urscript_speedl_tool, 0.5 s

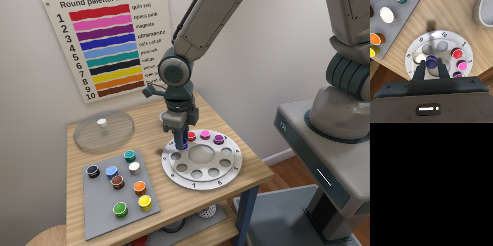R -33 421 443, -1 100 0, 35 1 94, 29. Base. Camera 1317, -4 63 78, 100 6 0

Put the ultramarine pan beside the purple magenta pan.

speedl(in_tool([-0.190, 0.089, 0.013, -0.01, 0.00, -0.18]), a=5)
rq_move(195)
set_base([0.000, 0.000, 0.000])
